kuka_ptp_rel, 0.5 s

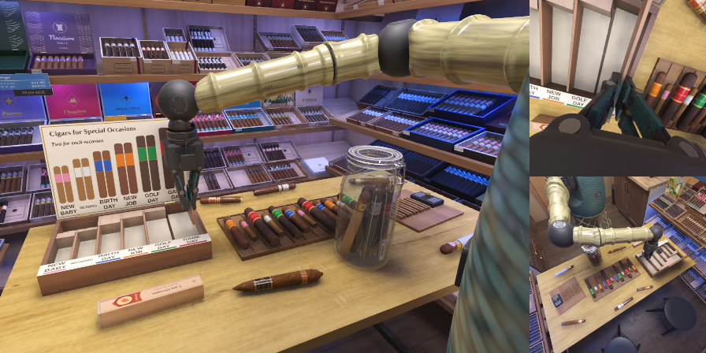R joints 93 33 75 94 89 77 -101, 799 -94 861, 4 -2 -100, -30 -95 1, 4. Torso joints 635. Base. Camera 156 228 1189, 70 -62 -36, -66 -76 1

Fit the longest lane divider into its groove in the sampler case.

PTP_REL {A1 -1.25, A2 -3.73, A3 0.18, A4 -3.48, A5 -0.11, A6 -0.63, A7 0.79}
GRIP(0.0)
SET_torso({t1 -4.1})
